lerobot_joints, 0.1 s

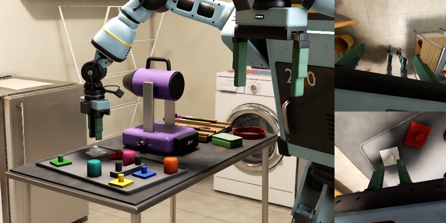R joints -36 129 -25 79 -11 35 134, 344 -665 69, 0 0 -100, 0 100 0, 30. L joints 109 33 -67 83 -90 115 -130, 526 215 360, 0 0 -100, 0 -100 0, 110. Torso joints 483. Base. Camera 1165 781 483, -60 -78 -20, -79 61 0
{"right_j1.pos": -36.0, "right_j2.pos": 129.3, "right_j3.pos": -24.6, "right_j4.pos": 78.5, "right_j5.pos": -10.9, "right_j6.pos": 35.1, "right_j7.pos": 134.3, "right_grip.pos": 27, "left_j1.pos": 109.2, "left_j2.pos": 33.1, "left_j3.pos": -67.2, "left_j4.pos": 83.0, "left_j5.pos": -90.2, "left_j6.pos": 114.8, "left_j7.pos": -129.5, "left_grip.pos": 100, "t1.pos": 482.7, "forward.pos": 0.0, "left.pos": 0.0, "turn_left.pos": 0.0}

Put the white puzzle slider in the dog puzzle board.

{"right_j1.pos": -38.9, "right_j2.pos": 128.6, "right_j3.pos": -22.6, "right_j4.pos": 77.2, "right_j5.pos": -10.8, "right_j6.pos": 34.4, "right_j7.pos": 134.2, "right_grip.pos": 27, "left_j1.pos": 109.3, "left_j2.pos": 33.0, "left_j3.pos": -67.2, "left_j4.pos": 82.9, "left_j5.pos": -90.2, "left_j6.pos": 114.8, "left_j7.pos": -129.5, "left_grip.pos": 100, "t1.pos": 482.7, "forward.pos": 0.0, "left.pos": 0.0, "turn_left.pos": 0.0}
